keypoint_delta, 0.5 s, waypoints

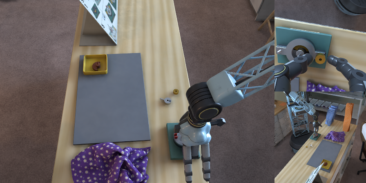R 195 881 426, 0 100 0, 15 0 -99, 32, tips 0 -29 176, 30 125 157, 0 26 178, -30 125 157. Camera 952, 1 80 60, 100 -2 0

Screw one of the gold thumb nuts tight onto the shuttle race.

R500500500467500474533500528t500500500i500500500m500500500r500500500
